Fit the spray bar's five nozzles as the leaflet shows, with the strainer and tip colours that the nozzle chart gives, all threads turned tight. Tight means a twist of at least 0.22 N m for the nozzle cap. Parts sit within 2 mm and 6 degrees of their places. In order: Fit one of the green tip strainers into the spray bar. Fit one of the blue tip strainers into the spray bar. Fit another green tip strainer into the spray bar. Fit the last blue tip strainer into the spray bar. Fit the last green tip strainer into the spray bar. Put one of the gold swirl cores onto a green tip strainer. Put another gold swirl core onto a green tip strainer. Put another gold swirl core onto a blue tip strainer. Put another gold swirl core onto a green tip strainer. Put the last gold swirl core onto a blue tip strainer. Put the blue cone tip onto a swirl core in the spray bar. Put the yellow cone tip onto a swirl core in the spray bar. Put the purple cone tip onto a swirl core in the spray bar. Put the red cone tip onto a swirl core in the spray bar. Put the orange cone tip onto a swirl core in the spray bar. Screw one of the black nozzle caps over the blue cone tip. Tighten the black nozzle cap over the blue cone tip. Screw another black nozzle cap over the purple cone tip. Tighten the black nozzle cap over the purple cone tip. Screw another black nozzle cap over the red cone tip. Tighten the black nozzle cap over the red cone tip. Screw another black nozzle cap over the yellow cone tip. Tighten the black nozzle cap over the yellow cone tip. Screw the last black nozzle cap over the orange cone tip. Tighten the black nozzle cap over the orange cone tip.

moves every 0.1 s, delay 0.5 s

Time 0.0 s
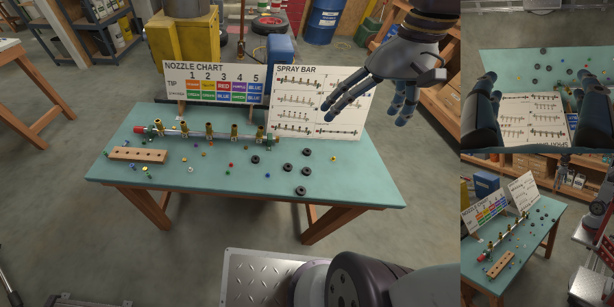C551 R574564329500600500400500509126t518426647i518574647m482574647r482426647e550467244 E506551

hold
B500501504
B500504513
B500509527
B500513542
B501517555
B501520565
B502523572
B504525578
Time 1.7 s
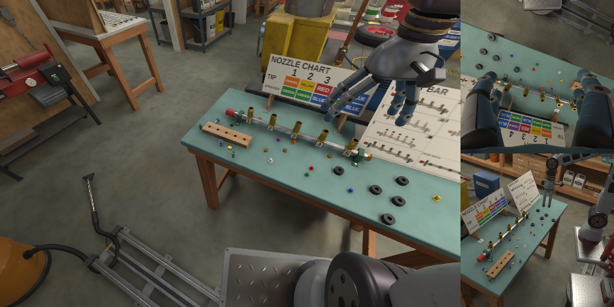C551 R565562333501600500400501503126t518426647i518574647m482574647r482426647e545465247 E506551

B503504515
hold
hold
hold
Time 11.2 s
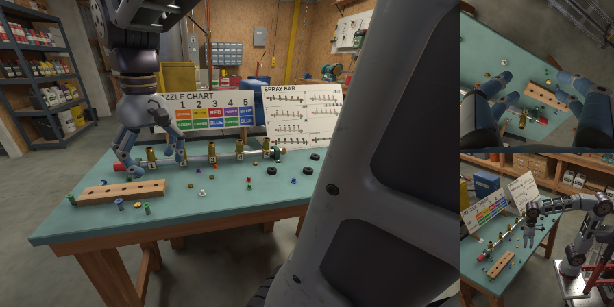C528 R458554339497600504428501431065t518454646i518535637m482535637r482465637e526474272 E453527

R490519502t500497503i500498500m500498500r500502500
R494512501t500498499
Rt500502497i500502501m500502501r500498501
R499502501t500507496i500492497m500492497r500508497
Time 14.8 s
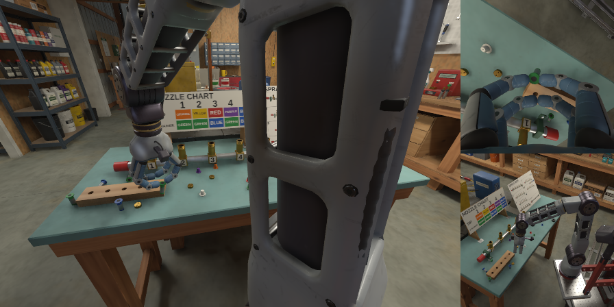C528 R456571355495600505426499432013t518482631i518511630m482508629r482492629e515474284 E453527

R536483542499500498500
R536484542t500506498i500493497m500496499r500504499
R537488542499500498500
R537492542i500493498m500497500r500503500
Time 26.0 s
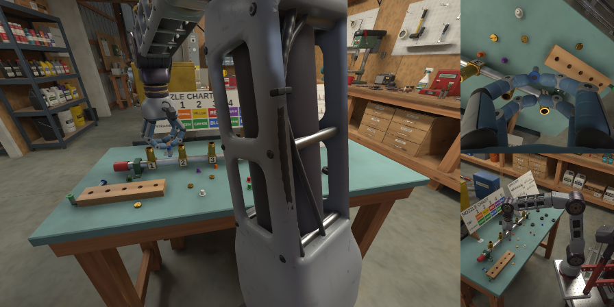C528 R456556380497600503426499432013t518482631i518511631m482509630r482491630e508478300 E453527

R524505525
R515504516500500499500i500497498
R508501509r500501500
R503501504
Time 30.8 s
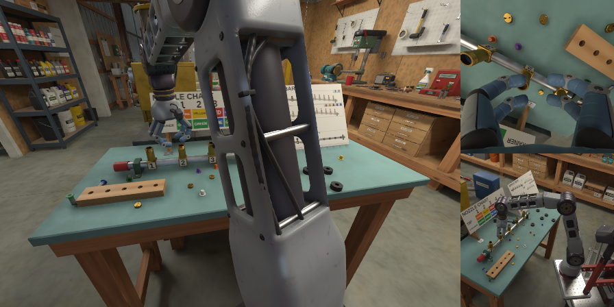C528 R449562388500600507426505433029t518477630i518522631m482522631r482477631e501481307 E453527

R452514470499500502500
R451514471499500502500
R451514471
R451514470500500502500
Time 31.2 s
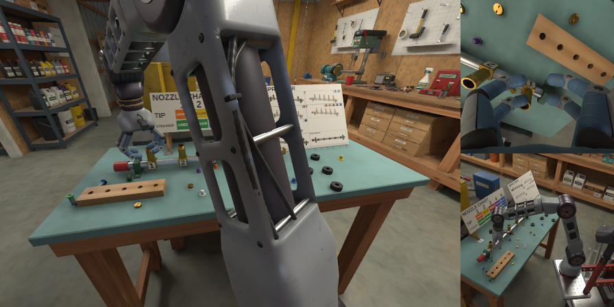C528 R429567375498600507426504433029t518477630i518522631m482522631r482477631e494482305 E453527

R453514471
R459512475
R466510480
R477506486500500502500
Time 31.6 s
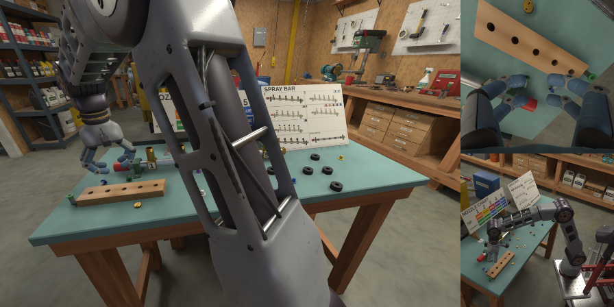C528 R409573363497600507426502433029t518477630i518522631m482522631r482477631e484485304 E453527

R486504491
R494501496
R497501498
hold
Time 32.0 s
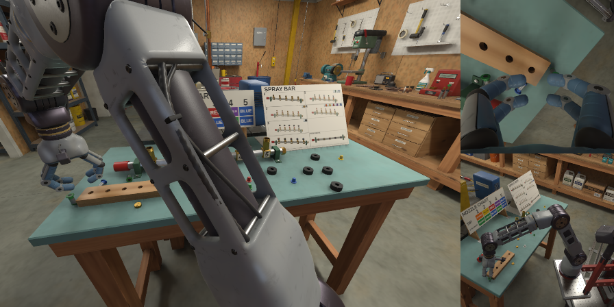C528 R392578353496600507426501433029t518477630i518522631m482522631r482477631e474489303 E453527

hold
hold
hold
R497506502
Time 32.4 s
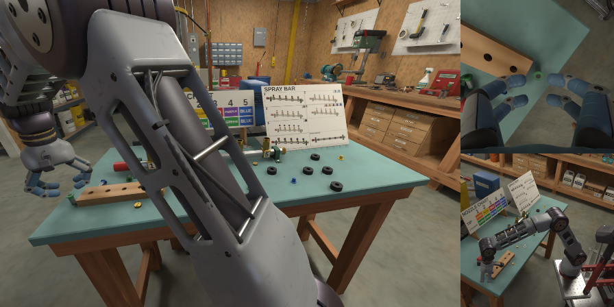C528 R388579350494600507426500433029t518477630i518522631m482522631r482477631e472490303 E453527

R495512503
R495514502
R498510501
R499506500
R500503500
R500501500
hold
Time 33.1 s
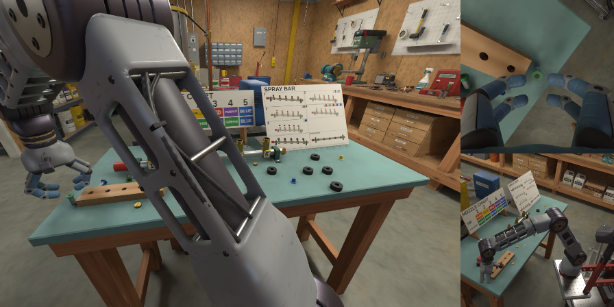C528 R387582351494600507426500433029t518477630i518522631m482522631r482477631e470492304 E453527

hold
Rt500504500i500496500m500496500r500504500
Rt500508500i500495500m500495500r500507500
Rt500510500i500495500m500495500r500510500
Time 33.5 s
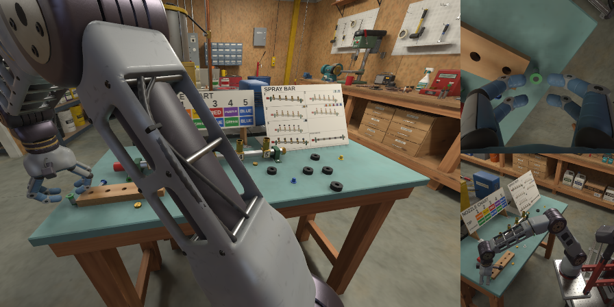C528 R386584351494600507426500433029t518477630i518522631m482522631r482477631e470492304 E453527

Rt500503500i500495500m500495500r500505500
Rt500501500i500495500m500495500r500505500
Rt500496500i500499500m500498500r500501500
Rt500500499i500498498m500498498r500504498
Rt500503498i500495497m500496497r500506497
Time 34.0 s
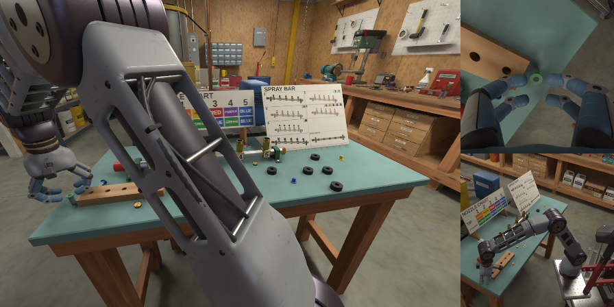C528 R386584351494600507426500433023t518481630i518520631m482520631r482480631e470492304 E453527

Rt500506497i500491495m500492496r500509495
Rt500503499i500495498m500496499r500504498
Rt500503499i500495499m500497500r500502500
Rt500504498i500494498m500499500r500501500
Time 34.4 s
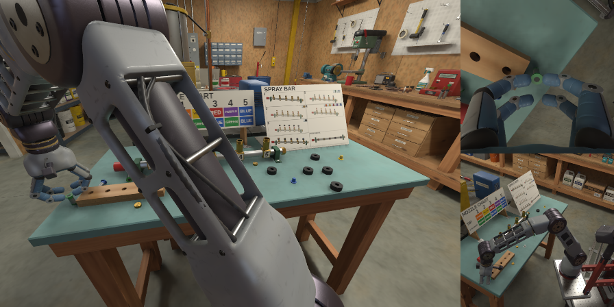C528 R386584351494600507426500433016t518484631i518515631m482514631r482487631e470492304 E453527

Rt500506498i500492497m500497499r500503499
Ri500491496m500496498r500504498
hold
R500500500i500491496m500498499r500503499
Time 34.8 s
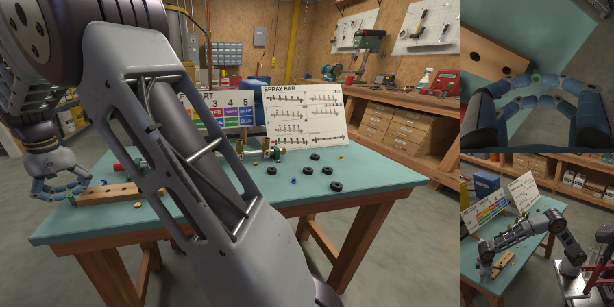C528 R386584351494600507426500433013t518484630i518514630m482509628r482494627e470492304 E453527

R500495500i500492497m500499500r500502500
R501488499t500505498i500493497r500501500
R502474500t500504498i500494497m500500501r500500501
R505465503t500503499i500495498m500501501r500499501
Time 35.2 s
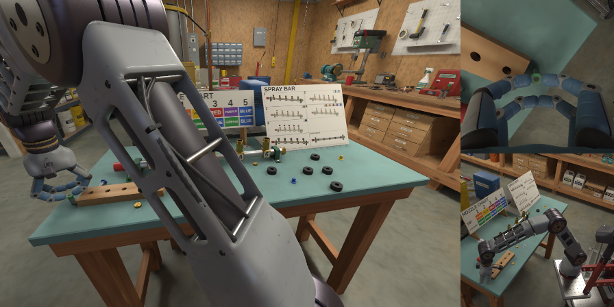C528 R386584351494600507426500433013t518485630i518514630m482508628r482495627e470492304 E453527

R517465513499500499500t500502499i500496498m500502501r500498501
R530472523r500498501
R540478530498500499500i500497499m500502501r500498501
R542483531t500501499r500498501
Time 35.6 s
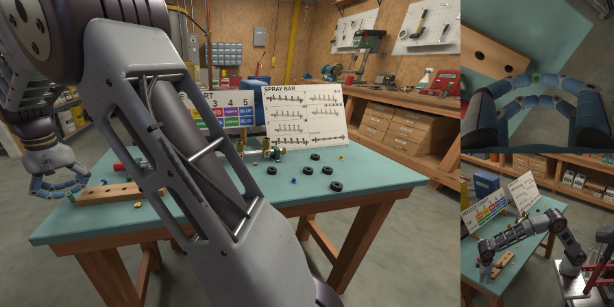C528 R387581351494600507426500433013t518485631i518514631m482508628r482495628e470492304 E453527

R543486532499500498500m500502501
R543486532499500498500
R543486533t500502499m500500499
R543486532499500499500t500503499i500495498m500498499r500501499
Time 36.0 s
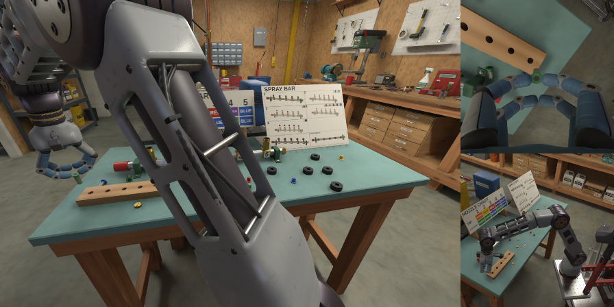C528 R397567359495600505426500433013t518485631i518514631m482510629r482493629e479487304 E453527

R542486532499500499500i500495497r500502499
R542488532499500498500i500494497m500498499r500503499
R543491533499500498500r500502499
R544495533499500498500i500495497
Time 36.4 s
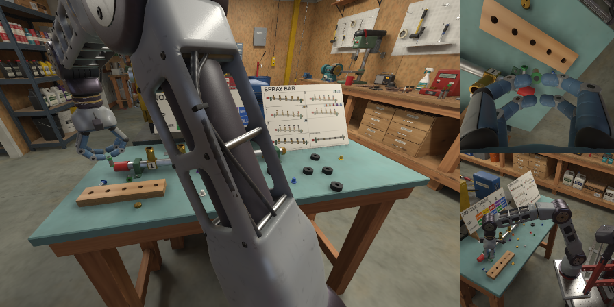C528 R412562370496600504426500433013t518485631i518514631m482511630r482491630e485485306 E453527

R543501533r500499500
R541505531499500499500i500496498m500501501
R536506527499500499500r500498501
R529505522t500502499i500497499
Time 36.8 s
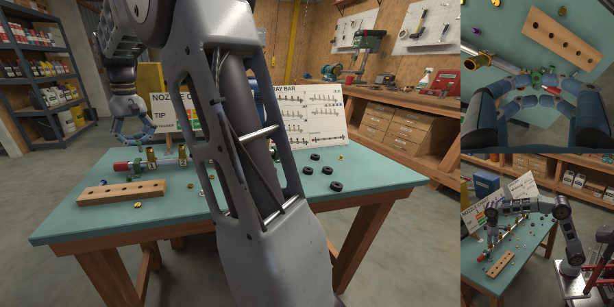C528 R432556385498600502426500433013t518485631i518513631m482509629r482494629e493484311 E453527

R519503515500500499500m500501501
R511502509
R505501504
Rm500501500
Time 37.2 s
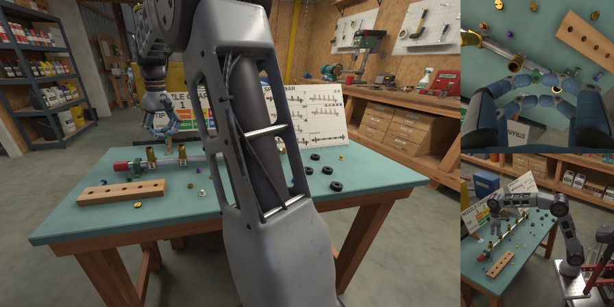C528 R448557397499600500426499433013t518485631i518513631m482510629r482493629e498485316 E453527

Ri500498499r500499501
R500500500
hold
Ri500497498
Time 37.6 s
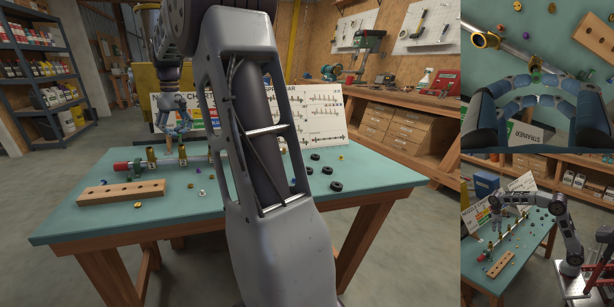C528 R454558402500600500426499433013t518485631i518514631m482510630r482492629e499486319 E453527

hold
hold
R500507500499500501500r500501499
R500514501497500502500i500496498m500499499
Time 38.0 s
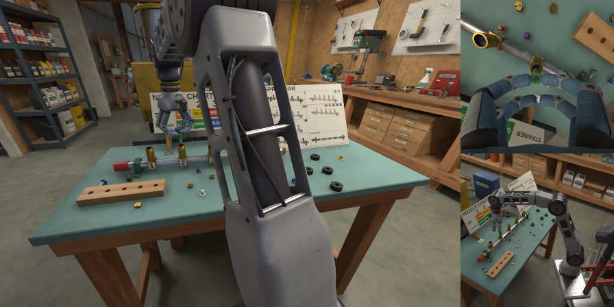C528 R454558402500600500426500433013t518485631i518514631m482511630r482491630e499486319 E453527

R500518501497500502500
R500515500
R500512499t500503498r500501500
R500510500m500499500
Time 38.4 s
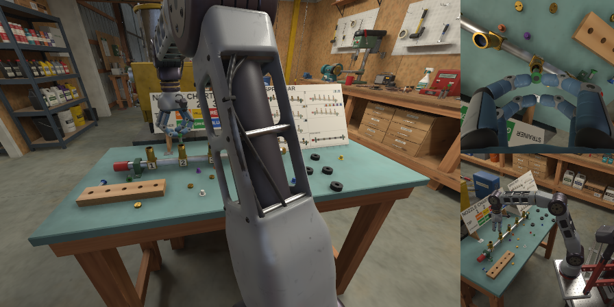C528 R454558402500600500426500433013t518485631i518514631m482511630r482491630e499486319 E453527

R500506500
R500503500
hold
hold
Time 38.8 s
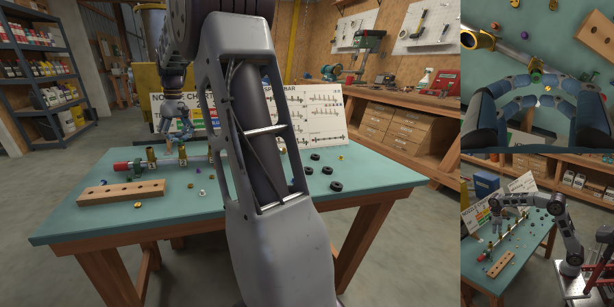C528 R454565402498600497426496433013t518485631i518514631m482510629r482492629e499487321 E453527

Rt500502499m500501500r500499500
hold
Ri500497498
Rt500501499i500498499
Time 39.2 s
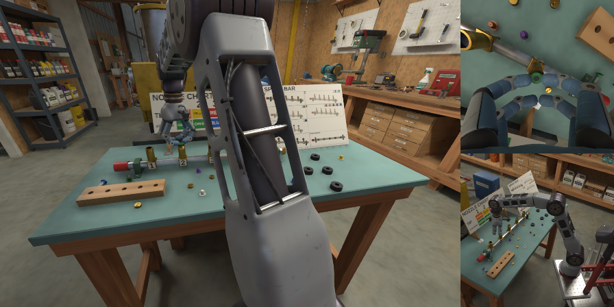C528 R454567402498600497426496433013t518485631i518514631m482510629r482493629e499487321 E453527

Rt500500499i500500501m500499500r500501500
Rt500499500i500501500m500499500r500501500
Rm500501500r500499500
Rt500498500i500503499m500504500r500496500
Rt500495500i500506500m500508501r500489501
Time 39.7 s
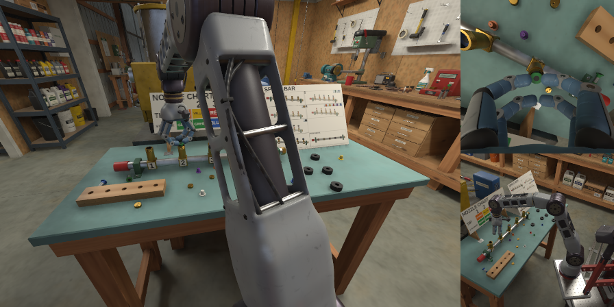C528 R454567402498600497426496433013t518485631i518514631m482510629r482492629e499487321 E453527

Rt500492500i500508500m500511501r500487501
Rt500494500m500509501r500489501
Rt500497500
hold
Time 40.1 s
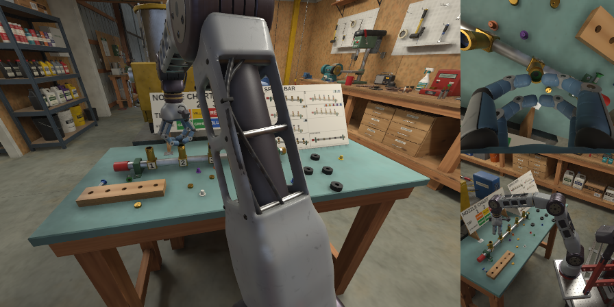C528 R454567402498600497426496433014t518484631i518514631m482510629r482492629e499487321 E453527

hold
Rt500501500
hold
hold
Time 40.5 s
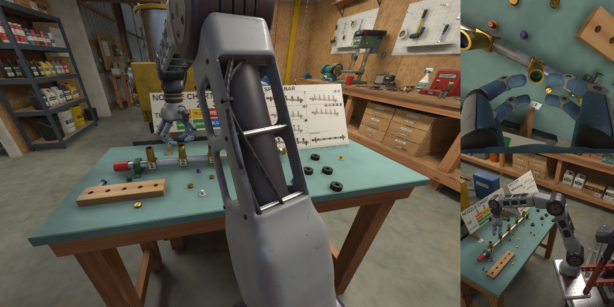C528 R454567402498600497426496433029t518477631i518522631m482521630r482479631e499487321 E453527

R491496495498503498500t500501500i500499500r500501500
R481492488495506496500
R467488480491510493500
R458486475488514491500
R450488472484517490500
R449492470482518490500
R449498470480519490500
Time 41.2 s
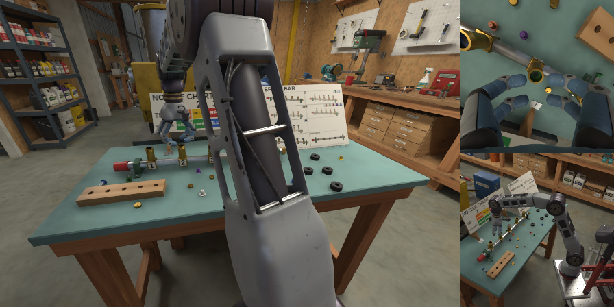C528 R453566401498600496425496434029t518478631i518523631m482522630r482478631e498487321 E453527

R450501469479520491500
R452511471479520492500
R454520471480519494500
R458531474482516496500m500499500
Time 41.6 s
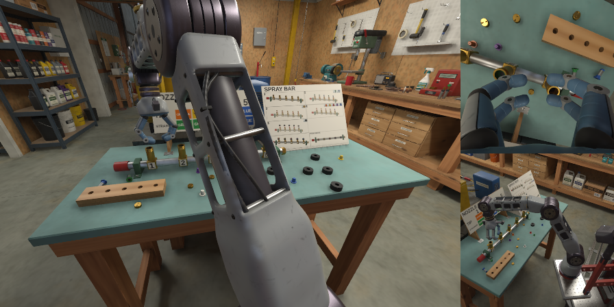C528 R435561390508597477412496452027t518478631i518522631m482522630r482479631e483496328 E453527

R463537477485514497500
R469537481488511498500
R475531484490509499500
R483521490493506500500
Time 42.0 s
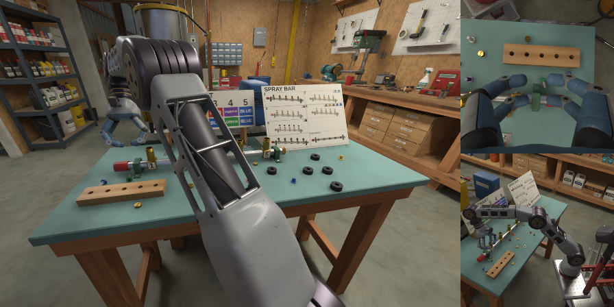C528 R418561378510588453403498475027t518478631i518522631m482522630r482479631e472508335 E453527

R490513494496504501500
R495506497
R498503498499501500500
R499501500500501500500
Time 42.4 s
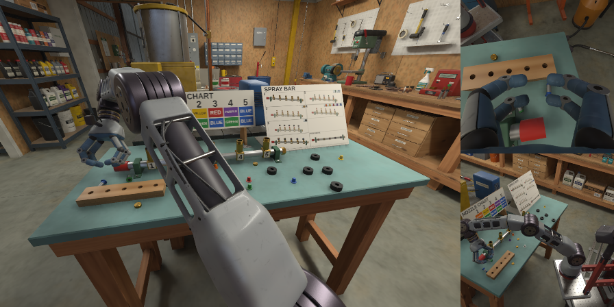C528 R402575368504575435400501494027t518478631i518522631m482521630r482479631e464519339 E453527

hold
hold
hold
hold
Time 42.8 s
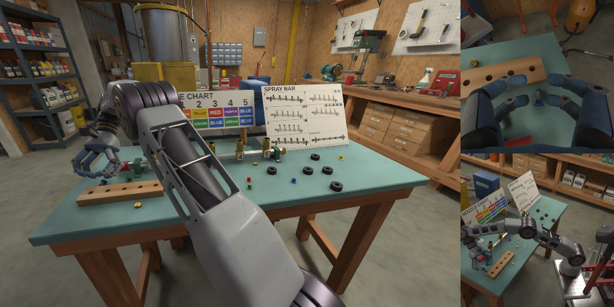C528 R397581364500571429400500500027t518478631i518522631m482521630r482479631e461522340 E453527

R500506499
R500511499
R500513499
R500512499
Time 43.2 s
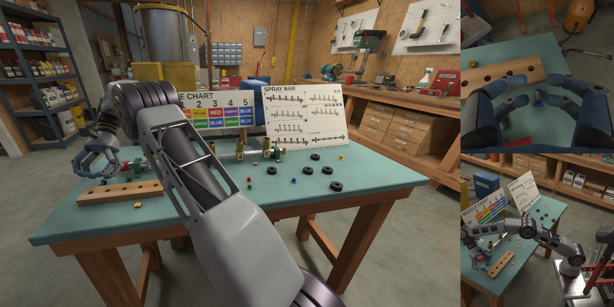C528 R397581364500571429400500501027t518478631i518522631m482521630r482479631e462522340 E453527

R499510500
R499507500
R500503500
hold
R500501500
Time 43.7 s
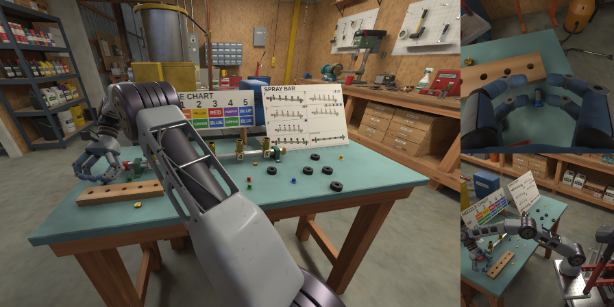C528 R397584364500571429400500501027t518478631i518522631m482521630r482479631e461522340 E453527

hold
hold
hold
Rt500502500i500498500m500499500r500502500
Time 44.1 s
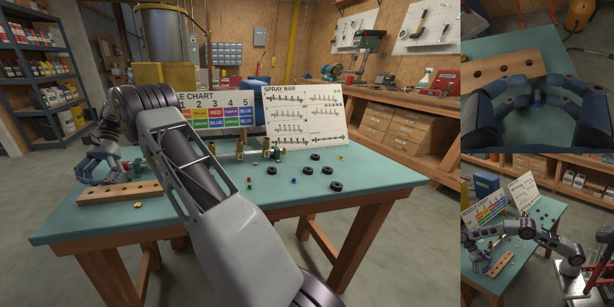C528 R397587364500571429400500501027t518478631i518522631m482521630r482479631e461523341 E453527

Rt500505500i500495500m500495500r500505500
Ri500495500
Rt500504500i500495500m500495500r500505500
Rt500503500i500495500m500495500r500505500
Ri500495500m500495500r500505500
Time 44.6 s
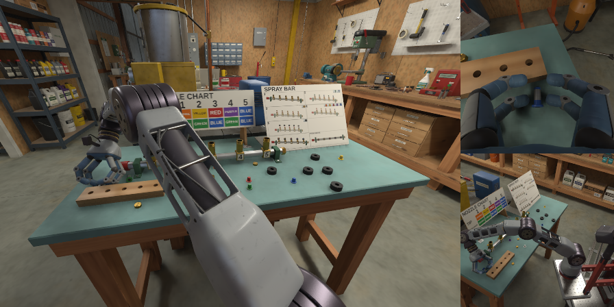C528 R397588364500571429400500501027t518479631i518521631m482521630r482479631e461523341 E453527

Rt500503500i500495500m500495500r500505500
Rt500503500i500494500m500495500r500505500
Rt500504500i500494500m500501500r500500499
Rt500504500i500494500m500501500r500500499
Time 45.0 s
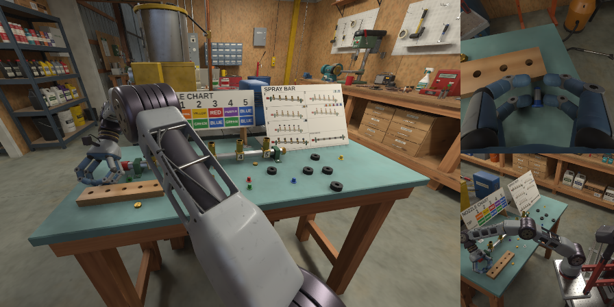C528 R397587364500571429400500501016t518484631i518516631m482516630r482485631e461523341 E453527

Rt500504499i500495499
Rt500504500
Rt500504500
Rt500504500
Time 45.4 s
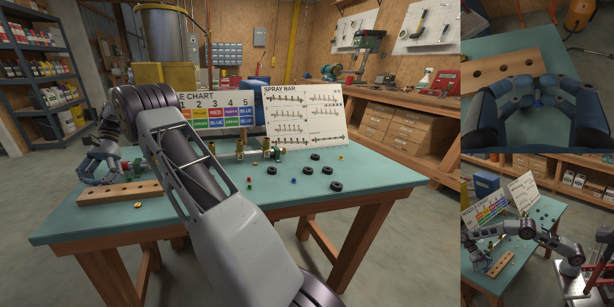C528 R397587364500571429400500501007t518487631i518510631m482512631r482488631e461523341 E453527

Rt500500499m500498499r500501500
Rt500500498i500496498m500496498r500503499
Rt500500498
Rt500502499i500496498m500496498r500504498
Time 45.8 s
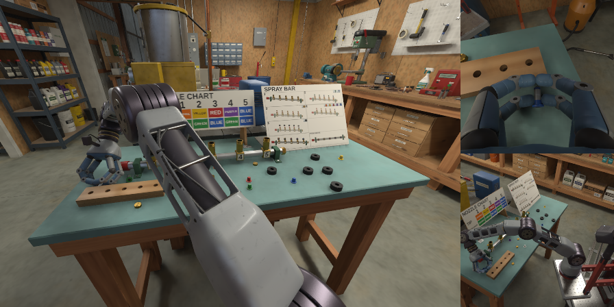C528 R397587364500571429400500501000t518492631i518506631m482514631r482487630e461523341 E453527

hold
hold
R500494500
R502487501r500503499
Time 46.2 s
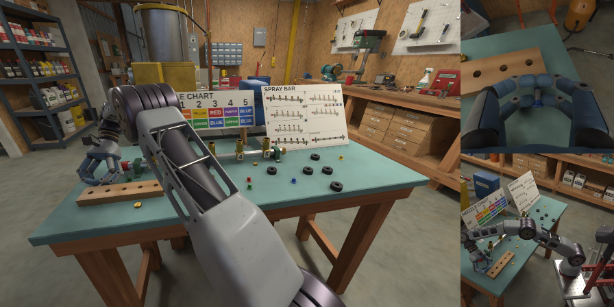C528 R397587364500571429400500501000t518492630i518505630m482513630r482488630e461523341 E453527

R513479505503499500500
R526475511507499500500
R537473516511499500500
R543474519513499500500
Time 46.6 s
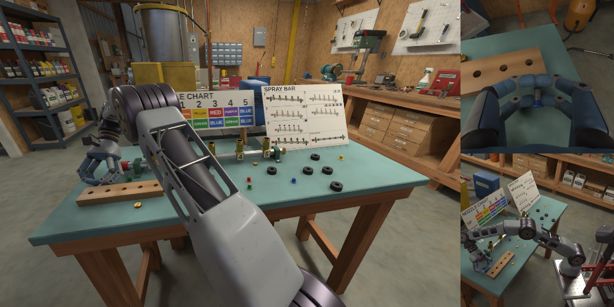C528 R397587364500571429400500501000t518492630i518505630m482512630r482488630e461523341 E453527

R546474519514498500500t500501499
R548474520514498500500
R547475520513498500500
R547476520513498500500
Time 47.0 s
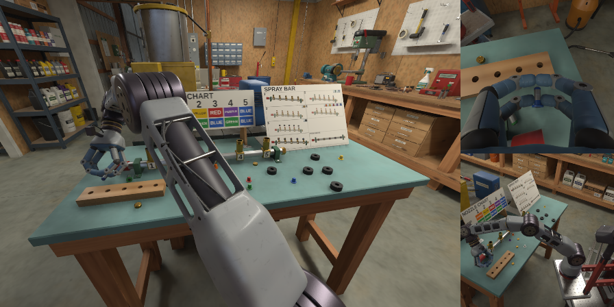C528 R406578368500576435400500500000t518492631i518505630m482512630r482488630e467514338 E453527

R548479519514498500500
R550483518515498500500
R552489518516498500500
R554494517516498500500
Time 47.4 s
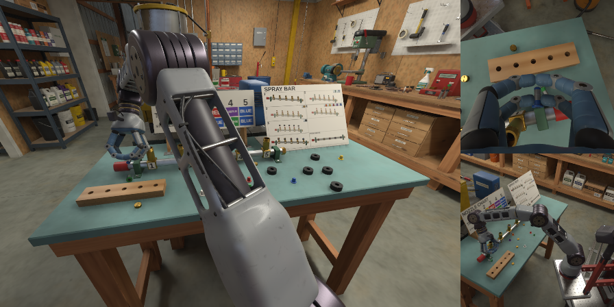C528 R425568377500587451400499498000t518492630i518505630m482512630r482488630e480500332 E453527

R554498516516498501500
R554500516517498501500
R554501516517498501500
R555500516517498501500
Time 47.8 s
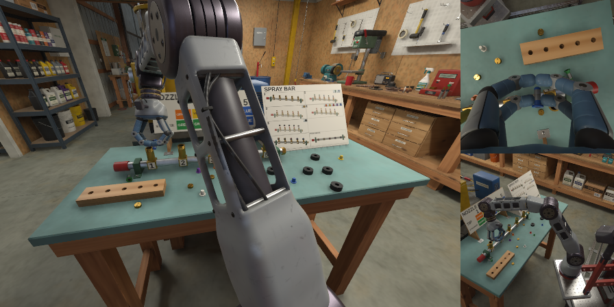C528 R445561385501595469400499495000t518492630i518505630m482512630r482488630e493490324 E453527

R554500516516498501500
R554500515516499501500
R554501515516499501500
R554501516517498501500
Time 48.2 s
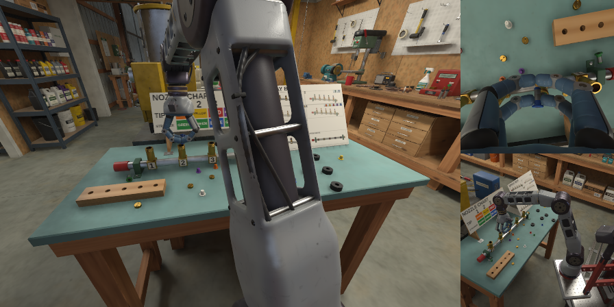C528 R464561391499599488400499492000t518492630i518505630m482512630r482488630e503484316 E453527

R554501516517498501500i500498499
R554501516517499501500t500501499
R554501516517499502500
R554502516516498501500
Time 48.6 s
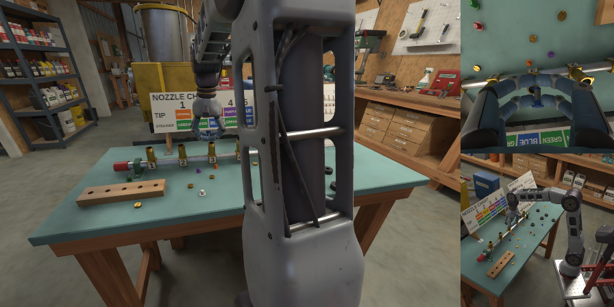C528 R488561399497599513401498490000t518492630i518504630m482512630r482488630e515477302 E453527

R554501516516498501500i500498498
R552502516516499501500
R546501514514499501500
R537501511511500501500i500498499
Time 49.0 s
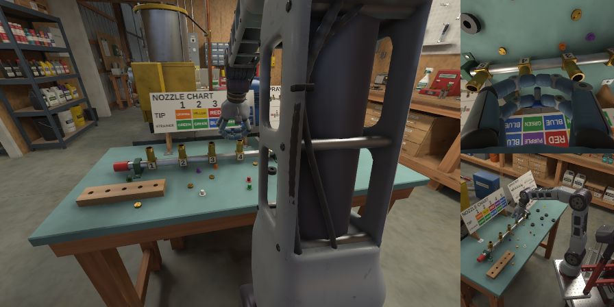C528 R510561407494593535401498487000t518491630i518505630m482512630r482488630e521475294 E453527

R525500508508500500500
R515501505505500500500
R507500502
R503500501501500500500
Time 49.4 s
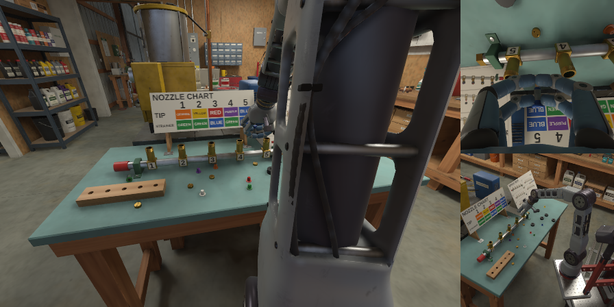C528 R529562413491585552401499484000t518491630i518505630m482512630r482488630e524475292 E453527

R500500500
hold
hold
hold
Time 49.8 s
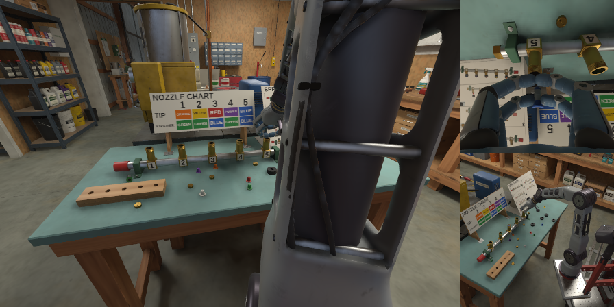C528 R538562416490580560401500483000t518492630i518505630m482512630r482488630e526475293 E453527

R501506495
R502513491
R502518492
R501518496
R500515499
